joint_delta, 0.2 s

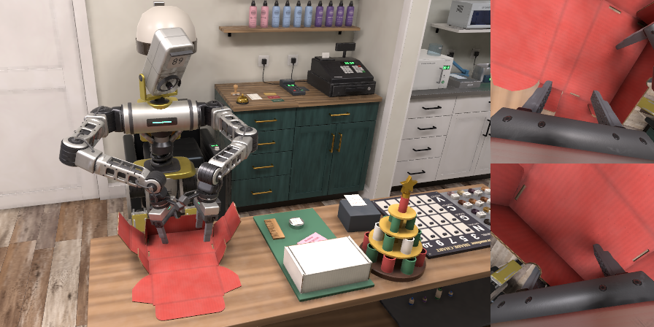R joints 91 20 -106 89 95 -63 11, 460 -18 19, 2 19 -98, 83 -55 -9, 75. L joints 90 15 -91 57 94 -84 -40, 571 79 89, 2 -11 -99, -99 -14 0, 72. Torso joints 407. Base. Camera 1706 -110 906, -86 25 -44, 26 97 3

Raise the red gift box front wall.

R478496500475513507470501 L516460492376487455417501 T499 B500500500
